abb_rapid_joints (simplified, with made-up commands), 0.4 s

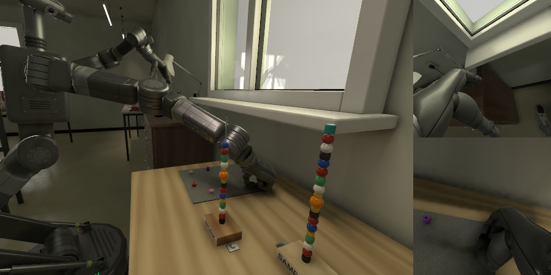R joints 83 37 122 37 -60 -52 -52, 504 -709 1, 20 24 -95, 78 -63 0, 3, tips 17 33 106, 18 58 108, 6 44 72, -9 40 64, -21 39 57. L joints 117 3 -80 82 73 -97 77, 497 -86 362, 0 0 -100, -100 0 0, 96, tips 15 12 123, 21 -106 124, 4 -106 125, -13 -107 122, -28 -104 102. Torso joints 242. Camera -2 -1010 315, 65 72 -25, 74 -67 2
T_ROB_R: MoveAbsJ [82.7,37.0,121.9,37.0,-59.8,-52.3,-52.3], v10, fine, tool0;
T_ROB_R: g_MoveTo 3.2;
T_ROB_R: Set_thumb [17.5,32.5,105.8];
T_ROB_R: Set_index [18.4,58.0,107.6];
T_ROB_R: Set_middle [6.3,43.6,72.0];
T_ROB_R: Set_ring [-9.5,39.9,63.9];
T_ROB_R: Set_little [-21.1,39.3,57.4];
T_ROB_L: MoveAbsJ [116.5,3.1,-80.0,82.3,73.4,-96.6,77.0], v10, fine, tool0;
T_ROB_L: g_MoveTo 96.0;
T_ROB_L: Set_thumb [15.1,12.0,123.1];
T_ROB_L: Set_index [21.1,-105.7,124.2];
T_ROB_L: Set_middle [4.0,-106.2,125.3];
T_ROB_L: Set_ring [-12.5,-106.9,121.6];
T_ROB_L: Set_little [-28.1,-104.4,102.2];
Set_torso [242.3];

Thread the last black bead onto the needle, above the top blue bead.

T_ROB_R: MoveAbsJ [86.5,35.4,119.8,42.4,-60.0,-54.6,-54.1], v60, fine, tool0;
T_ROB_R: g_MoveTo 0.1;
T_ROB_R: Set_thumb [17.4,34.5,104.9];
T_ROB_R: Set_index [18.6,54.8,106.7];
T_ROB_R: Set_middle [6.3,43.6,68.1];
T_ROB_R: Set_ring [-9.5,39.9,61.0];
T_ROB_R: Set_little [-21.1,39.8,54.7];
T_ROB_L: MoveAbsJ [116.5,3.1,-80.0,82.4,73.5,-96.6,77.0], v10, fine, tool0;
